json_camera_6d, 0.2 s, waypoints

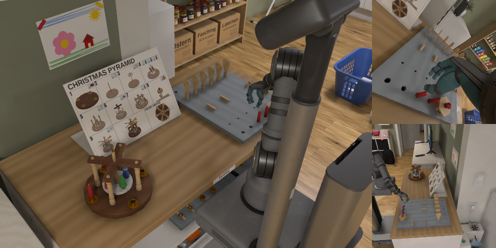R 272 -84 1467, -1 80 60, -56 -50 66, 24, tips 13 21 105, 20 58 106, 6 57 105. Base. Camera 971, 1 -78 -63
{"arm": {"position": [0.272, -0.084, 1.467], "rotation": [-0.828, 0.328, -0.455, -0.561, -0.503, 0.658], "gripper": 0.024, "thumb": [0.013, 0.021, 0.105], "index": [0.020, 0.058, 0.106], "middle": [0.006, 0.057, 0.105]}, "base": [0.000, 0.000, 0.000]}

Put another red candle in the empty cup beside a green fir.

{"arm": {"position": [0.299, -0.070, 1.482], "rotation": [-0.828, 0.345, -0.442, -0.560, -0.526, 0.640], "gripper": 0.024, "thumb": [0.013, 0.021, 0.105], "index": [0.020, 0.058, 0.106], "middle": [0.006, 0.057, 0.105]}, "base": [0.000, 0.000, 0.000]}
